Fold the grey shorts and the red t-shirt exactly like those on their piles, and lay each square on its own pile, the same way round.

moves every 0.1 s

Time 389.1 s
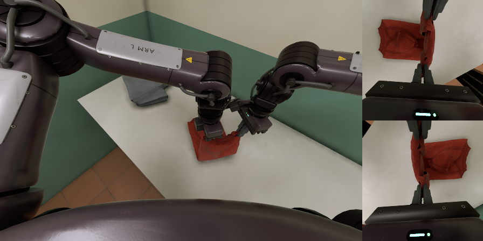C554 R558612316490599494481504598004e619527274 L528612312511599498519496402005e449522306 E500554

R496502515497500499500 L496503516498500499500
R495503518 L495504518497500499500e500502501
R494505519498500500500 L494505520497500499500
R495506520497500499500 L495505520498500500500
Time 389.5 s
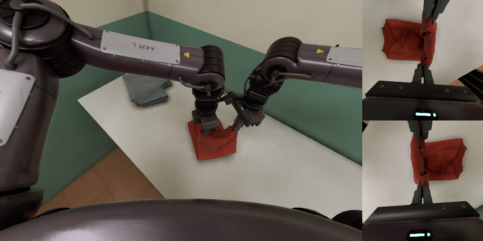C555 R557614322491599491481507598004e614526280 L527614318512599494519492402005e448523306 E500554

R495507520497500499500 L495507521497500500500
R495508521497500499500 L495509522497500499500
R495510522496500499500 L495511522497500499500
R495512522496500499500 L494512521496500499500
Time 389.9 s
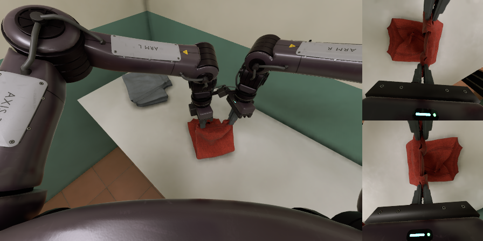C555 R555619333492599485481514597004e605527289 L525619329513599489518487403005e450527307 E500554

R495514521496500499500 L494515521495500499500
R495517520495500499500 L495518520495500499500
R495520519495500499500 L496519520495500499500
R495521518495500499500e465511521 L495521518495500499500
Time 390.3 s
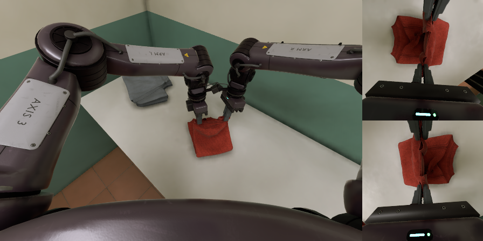C555 R553626343493597477481521596004e594531299 L523626339514597481518478404005e456533308 E500554

R496521516495500499500 L495522516496500499500
R496521514496500498500 L496521514496500499500
R496520511497500498500 L497520511496500499500
R497519509497500499500 L497520509497500499500
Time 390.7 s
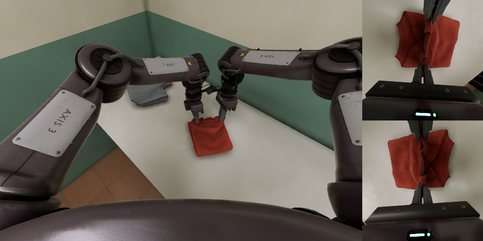C555 R551636349495595470482528594004e580537305 L522636346515595474518471406004e464542307 E500554

R498518508497500500500 L497519507498499499500
R498518506498500499500 L497517506498499499500
R498517504498500499500 L497516505498500500500
R499515503498500499500 L497515503e518519493
